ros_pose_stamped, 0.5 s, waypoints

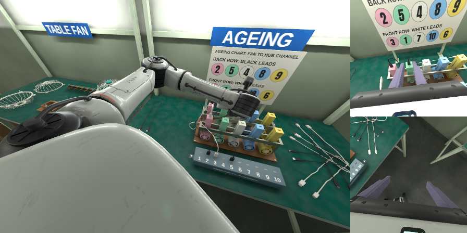R 385 -352 282, 24 -11 -97, -42 -91 0, 128. L 629 284 210, 68 48 -56, 58 -82 0, 28. Base. Head 52 42. Camera 121 66 563, 45 59 -67, 79 -61 0
right_pose: {position: {x: 0.3853, y: -0.3524, z: 0.2824}, orientation: {x: 0.968, y: -0.214, z: 0.128, w: 0.028}}
right_gripper: {position: 0.1280}
left_pose: {position: {x: 0.6287, y: 0.2843, z: 0.2104}, orientation: {x: -0.842, y: -0.268, z: -0.446, w: 0.140}}
left_gripper: {position: 0.0281}
base: {forward: 0.0000, left: 0.0000, turn_left: 0.000}
head: {pan: 0.914, tilt: 0.734}

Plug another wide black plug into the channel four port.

right_pose: {position: {x: 0.3843, y: -0.3523, z: 0.2820}, orientation: {x: 0.968, y: -0.214, z: 0.128, w: 0.028}}
left_pose: {position: {x: 0.5611, y: 0.3112, z: 0.2604}, orientation: {x: -0.893, y: -0.284, z: -0.333, w: 0.105}}
left_gripper: {position: 0.0282}
head: {pan: 0.907, tilt: 0.734}
